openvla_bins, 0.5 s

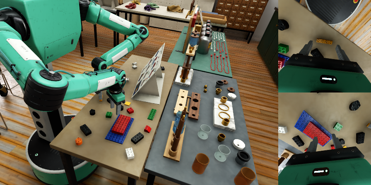R -128 90 962, -9 81 58, -58 -52 63, 50. L -245 5 1166, -8 80 59, -7 -60 80, 82. Base. Camera 1475, 8 -80 -59

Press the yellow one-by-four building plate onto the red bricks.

178 118 201 128 128 128 117 128 128 129 128 129 129 191 128 128 128
